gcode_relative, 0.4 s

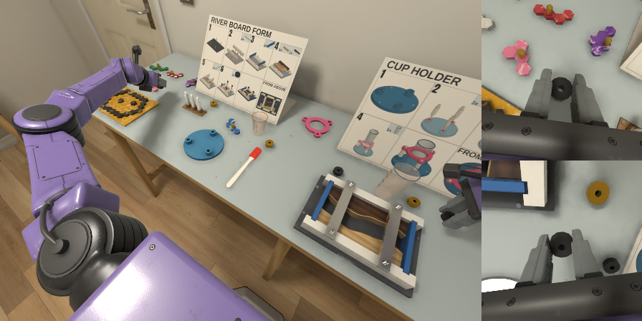R 570 -265 66, 0 0 -100, 97 24 0, 28. L 574 769 72, 71 29 -64, 38 -93 -1, 28. Base. Head 34 52. Camera 112 43 545, 51 35 -78, 56 -83 0

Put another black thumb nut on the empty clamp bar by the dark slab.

T1 G91 G1 X-25.4 Y14.2 Z20.2 A0.0 B0.0 C-3.1 S17.8
T2 G91 G1 X-0.2 Y-5.5 Z25.0 A0.0 B0.1 C-0.3 S0.0
